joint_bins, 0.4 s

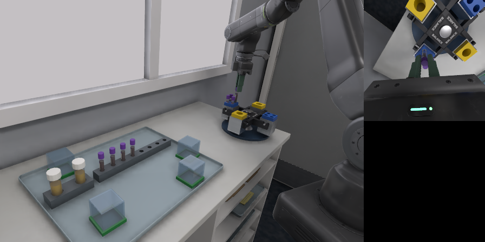R joints 2 46 66 0 68 -71, 648 -89 989, -1 -1 -100, -93 36 0, 14. Torso joints 484. Base. Camera -130 561 1264, 81 -41 -42, -41 -91 8

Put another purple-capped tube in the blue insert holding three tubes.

128 135 134 128 115 128 22 128 128 128 128
